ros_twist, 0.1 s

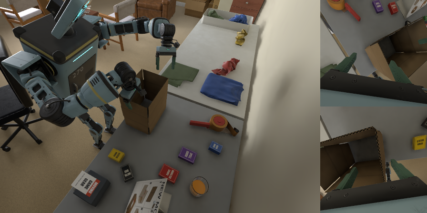R 546 -123 278, 2 18 -98, -5 -98 -18, 96. L 611 161 309, 17 -45 -88, -70 -68 21, 95. Base. Camera 860 -591 905, -21 59 -78, 93 37 3

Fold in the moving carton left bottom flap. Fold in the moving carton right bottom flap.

right_twist: {linear: {x: -0.012, y: 0.008, z: 0.023}, angular: {x: 0.11, y: 0.00, z: 0.00}}
right_gripper: {position: 0.100}
left_twist: {linear: {x: 0.014, y: 0.031, z: -0.010}, angular: {x: -0.33, y: -0.30, z: -0.57}}
left_gripper: {position: 0.099}
cmd_vel: {linear: {x: 0.000, y: 0.000}, angular: {z: 0.00}}
